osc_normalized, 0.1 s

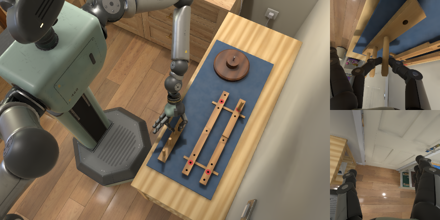R 446 -491 455, 74 -11 -67, 17 -92 34, 126, tips 0 -75 145, 23 74 147, 0 74 147, -23 74 147. L 430 128 98, 36 -48 -80, 80 59 0, 9, tips 0 15 145, 23 -99 132, 0 -11 146, -23 -99 132. Base. Camera 614 -245 1417, -19 30 -93, 86 51 -1

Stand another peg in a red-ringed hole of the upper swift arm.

[0.000, 0.000, 0.000, 0.000, 0.000, 0.000, -1.00, 0.000, 0.000, 0.000, 0.000, 0.000, 0.000, 0.000, 0.000, 0.000, 0.000, 0.000, 0.000, 0.000, 0.000, 0.000, 0.000, 0.000, 0.000, 1.00, 0.000, -0.006, 0.000, 0.000, 0.019, 0.017, 0.000, 0.000, 0.000, 0.000, 0.013, 0.011, 0.000, 0.000, 0.000]
